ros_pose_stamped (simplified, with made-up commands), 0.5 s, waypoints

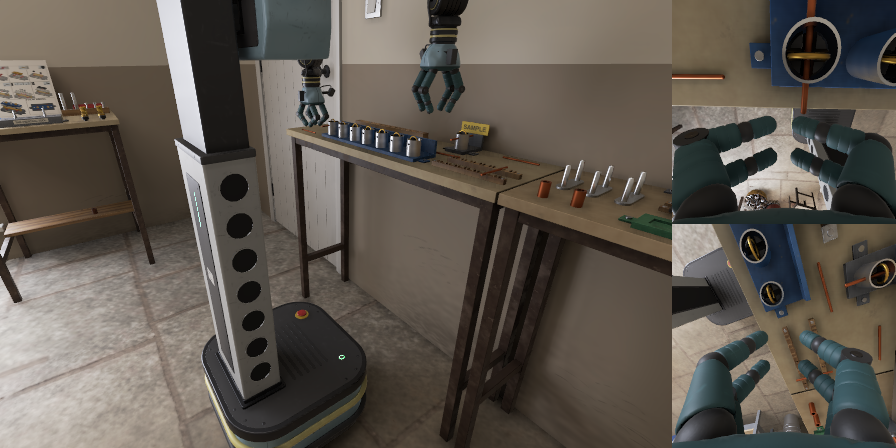R 384 -173 961, 0 1 -100, 94 -33 -1, 32, tips 19 -24 131, 19 24 131, -19 24 131, -19 -24 131. L 314 286 854, 0 0 -100, 1 -100 0, 12, tips 19 14 109, 19 -14 109, -19 -14 109, -19 14 109. Base. Camera -314 -755 1063, 51 74 -43, 82 -57 -1
right_pose: {position: {x: 0.3842, y: -0.1731, z: 0.9610}, orientation: {x: -0.815, y: -0.579, z: 0.000, w: 0.004}}
right_gripper: {position: 0.0320}
right_thumb: {thumb_x: 0.0190, thumb_y: -0.0241, thumb_z: 0.1306}
right_index: {index_x: 0.0186, index_y: 0.0241, index_z: 0.1310}
right_middle: {middle_x: -0.0186, middle_y: 0.0243, middle_z: 0.1305}
right_ring: {ring_x: -0.0186, ring_y: -0.0242, ring_z: 0.1310}
left_pose: {position: {x: 0.3138, y: 0.2860, z: 0.8544}, orientation: {x: 1.000, y: 0.003, z: 0.000, w: 0.000}}
left_gripper: {position: 0.0124}
left_thumb: {thumb_x: 0.0186, thumb_y: 0.0143, thumb_z: 0.1088}
left_index: {index_x: 0.0186, index_y: -0.0143, index_z: 0.1088}
left_middle: {middle_x: -0.0186, middle_y: -0.0144, middle_z: 0.1090}
left_ring: {ring_x: -0.0186, ring_y: 0.0144, ring_z: 0.1090}
base: {forward: 0.0000, left: 0.0000, turn_left: 0.000}

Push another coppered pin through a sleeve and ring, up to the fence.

right_pose: {position: {x: 0.3840, y: -0.1731, z: 0.9611}, orientation: {x: -0.815, y: -0.580, z: 0.000, w: 0.004}}
right_gripper: {position: 0.0321}
right_thumb: {thumb_x: 0.0190, thumb_y: -0.0236, thumb_z: 0.1305}
right_index: {index_x: 0.0186, index_y: 0.0234, index_z: 0.1309}
right_middle: {middle_x: -0.0186, middle_y: 0.0244, middle_z: 0.1305}
right_ring: {ring_x: -0.0186, ring_y: -0.0243, ring_z: 0.1310}
left_pose: {position: {x: 0.3843, y: 0.3303, z: 0.8819}, orientation: {x: 0.961, y: 0.278, z: 0.000, w: 0.000}}
left_gripper: {position: 0.0131}
left_thumb: {thumb_x: 0.0186, thumb_y: 0.0146, thumb_z: 0.1087}
left_index: {index_x: 0.0186, index_y: -0.0148, index_z: 0.1088}
left_middle: {middle_x: -0.0186, middle_y: -0.0142, middle_z: 0.1094}
left_ring: {ring_x: -0.0186, ring_y: 0.0149, ring_z: 0.1090}
base: {forward: 0.0000, left: -0.0002, turn_left: 0.000}
